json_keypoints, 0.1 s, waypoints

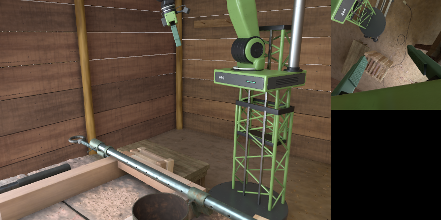R 476 -53 1241, -23 15 -96, 58 82 -1, 104. Base. Camera 1230 1032 1260, -51 -82 -25, -85 53 -2
{"arm": {"points": [503.6, -71.2, 1355.9, 439.9, -103.2, 1241.2, 511.6, -2.1, 1240.1]}, "base": [0.0, 0.0, 0.000]}

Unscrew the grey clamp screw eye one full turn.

{"arm": {"points": [527.5, -79.3, 1342.1, 454.4, -102.0, 1230.8, 536.0, -8.7, 1227.2]}, "base": [0.0, -0.2, 0.000]}
